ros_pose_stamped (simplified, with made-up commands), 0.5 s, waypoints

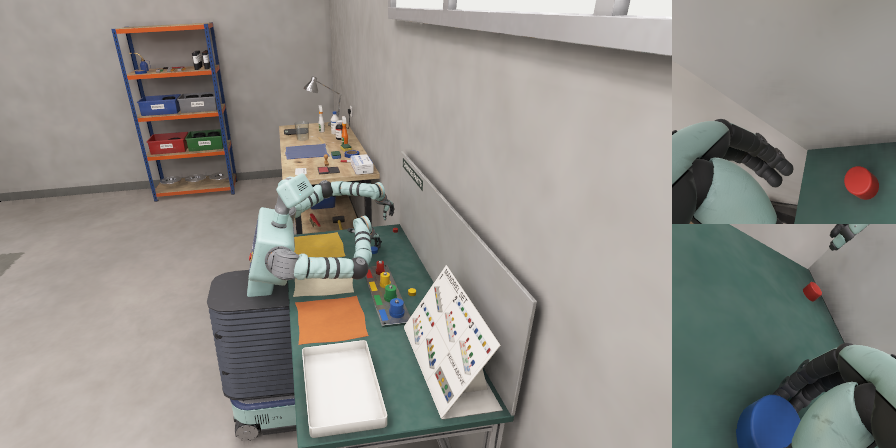R 549 158 15, 0 0 -100, 76 65 0, 38, tips 13 12 104, 18 62 105, 3 62 105. L 667 352 94, 0 0 -100, -70 -72 0, 48, tips 13 -9 105, 17 -70 105, 4 -70 105. Base. Camera 189 -1733 1131, 8 89 -45, 99 -12 -4
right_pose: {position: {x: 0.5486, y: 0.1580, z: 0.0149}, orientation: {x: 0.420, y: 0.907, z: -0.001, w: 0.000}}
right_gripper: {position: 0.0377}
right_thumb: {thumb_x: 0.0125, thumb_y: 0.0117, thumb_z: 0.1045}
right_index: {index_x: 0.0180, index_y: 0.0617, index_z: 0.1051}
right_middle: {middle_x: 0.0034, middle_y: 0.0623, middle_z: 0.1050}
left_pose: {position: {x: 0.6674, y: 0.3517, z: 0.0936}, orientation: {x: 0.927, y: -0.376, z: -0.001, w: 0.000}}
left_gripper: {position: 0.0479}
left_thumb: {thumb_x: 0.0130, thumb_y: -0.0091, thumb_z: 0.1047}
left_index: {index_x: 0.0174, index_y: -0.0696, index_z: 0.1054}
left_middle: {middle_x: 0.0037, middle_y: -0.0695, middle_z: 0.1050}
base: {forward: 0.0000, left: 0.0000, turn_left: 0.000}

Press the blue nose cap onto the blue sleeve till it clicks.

right_pose: {position: {x: 0.5487, y: 0.1521, z: 0.0650}, orientation: {x: 0.426, y: 0.905, z: -0.001, w: 0.000}}
right_gripper: {position: 0.0231}
right_thumb: {thumb_x: 0.0149, thumb_y: 0.0421, thumb_z: 0.0963}
right_index: {index_x: 0.0170, index_y: 0.0432, index_z: 0.0999}
right_middle: {middle_x: 0.0040, middle_y: 0.0515, middle_z: 0.1018}
left_gripper: {position: 0.0477}
left_thumb: {thumb_x: 0.0129, thumb_y: -0.0094, thumb_z: 0.1047}
left_index: {index_x: 0.0173, index_y: -0.0698, index_z: 0.1054}
base: {forward: 0.0001, left: -0.0001, turn_left: 0.000}
